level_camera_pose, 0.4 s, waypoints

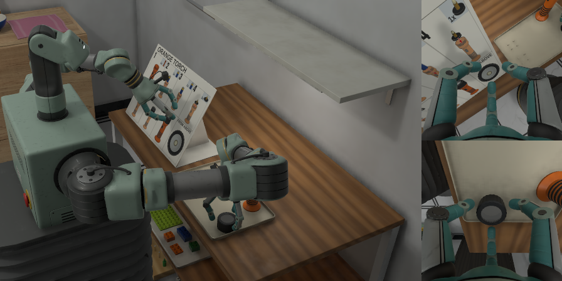R 85 1039 1173, 0 100 0, 100 0 -1, 70, tips 0 -43 146, 37 22 146, -37 21 146. L -105 884 1496, 66 75 5, 30 -21 -93, 43, tips 0 30 147, 26 -15 146, -26 -15 147. Base. Camera 1079, 2 55 83, 100 -3 0
R521760543500600500600500499070t500500500i500500500m500500500 L474721624566575505530479407043t500500500i500500500m500500500 B500500500

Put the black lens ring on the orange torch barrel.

R521762543500600500600500499056t500508500i494496500m507497500 L474721624566575505530479407044t500499500i500501500m500499500
